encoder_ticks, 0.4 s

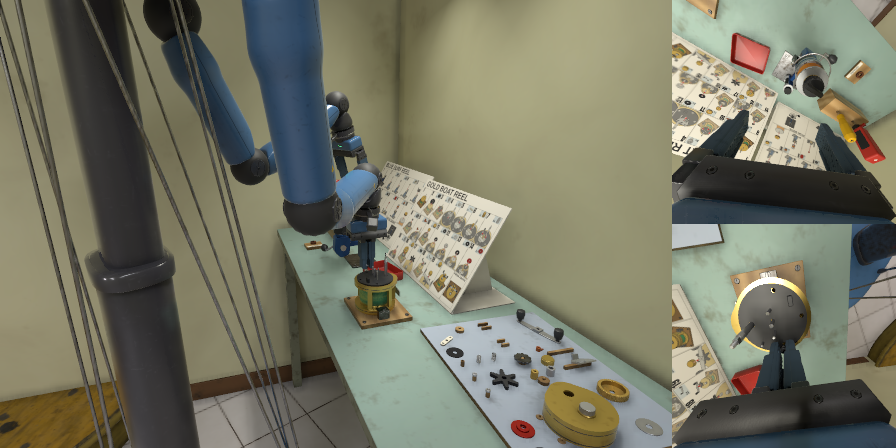R joints -31 6 89 0 -95 -36, 420 -9 122, 0 0 -100, -93 38 0, 8. L joints 0 17 106 0 -106 0, 575 216 303, 29 0 -96, 0 100 0, 94. Torso joints 845. Base. Camera -227 -725 527, 58 76 -30, 79 -62 -3
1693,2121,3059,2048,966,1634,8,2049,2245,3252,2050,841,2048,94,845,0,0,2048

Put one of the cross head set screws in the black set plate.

1691,2120,3051,2048,975,1635,7,2049,2245,3252,2050,841,2048,94,845,0,0,2048
